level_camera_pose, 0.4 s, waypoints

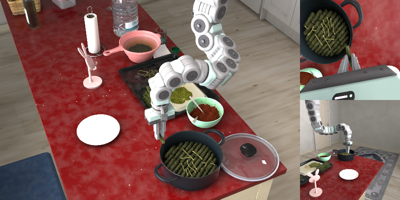R 29 1191 1147, 0 100 0, -92 0 -40, 13. Base. Camera 1335, -1 66 75, 100 1 0
R507798537500600500408500460013 B500500500

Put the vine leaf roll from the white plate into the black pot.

R528801524500600500408500460011
